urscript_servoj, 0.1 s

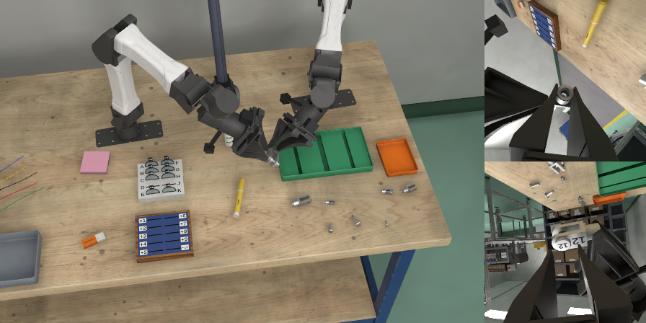R joints 41 3 104 17 65 -21, 367 42 192, 30 81 -50, -95 30 -7, 32. L joints 21 -16 126 20 58 30, 332 78 168, 42 -72 -55, 28 68 -68, 19. Camera 1292 -172 1394, -60 10 -79, 20 98 -2
servoj([0.7137, 0.0447, 1.8115, 0.3041, 1.1370, -0.3584]) # right
rq_move(147) # right
servoj([0.3712, -0.2712, 2.1947, 0.3509, 1.0197, 0.5307]) # left
rq_move(190) # left

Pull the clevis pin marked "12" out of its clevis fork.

servoj([0.7203, 0.0552, 1.8114, 0.2916, 1.1467, -0.3583]) # right
rq_move(224) # left
